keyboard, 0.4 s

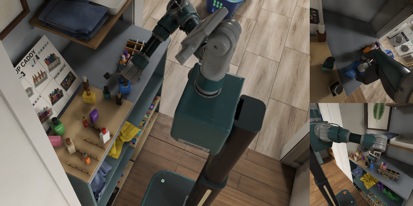R -68 1239 916, 0 100 0, -24 0 97, 34, tips 15 21 124, 24 70 125, 6 71 125, -10 40 66, -21 39 59. Base. Camera 1321, 5 84 54, 100 -6 0

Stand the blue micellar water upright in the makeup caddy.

> d1 r15 x16 thumb 0 5 -2 index 0 -2 -1 middle 0 -5 -1 ring 0 0 -3 little 1 1 -3
